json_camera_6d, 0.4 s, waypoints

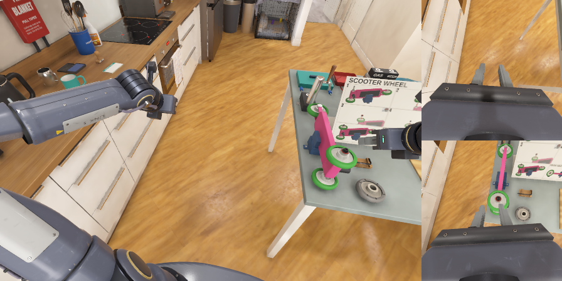R 436 2 559, -1 5 100, 100 -2 1, 30. L -147 -102 683, 11 6 99, 99 13 -11, 30. Base. Head 13 47. Camera 733, 0 -68 -73
{"right": {"position": [0.436, 0.002, 0.559], "rotation": [-0.018, -0.999, 0.049, 1.000, -0.017, 0.013], "gripper": 0.030}, "left": {"position": [-0.147, -0.102, 0.683], "rotation": [0.131, -0.990, 0.041, 0.986, 0.126, -0.113], "gripper": 0.030}, "base": [0.000, 0.000, 0.000], "head": [0.220, 0.822]}

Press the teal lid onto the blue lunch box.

{"right": {"position": [0.435, 0.001, 0.560], "rotation": [-0.019, -0.999, 0.051, 1.000, -0.019, 0.012], "gripper": 0.030}, "left": {"position": [-0.148, -0.102, 0.685], "rotation": [0.132, -0.990, 0.042, 0.986, 0.126, -0.113], "gripper": 0.030}, "base": [0.074, 0.061, -0.139], "head": [0.218, 0.821]}
